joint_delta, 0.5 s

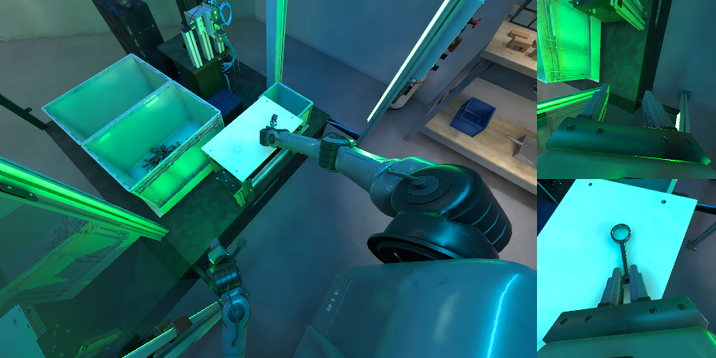R joints 31 34 -42 37 -5 -44 -84, 558 -603 20, 29 -58 -76, -89 -45 0, 16. L joints 0 16 -57 104 25 -61 113, 386 -12 103, 52 -21 -83, -82 15 -56, 59. Torso joints 545. Base. Camera 194 -49 895, 24 -34 -91, -82 -57 0

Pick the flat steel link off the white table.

R474540495621487432504484 L499500500492495516500500 B500500500
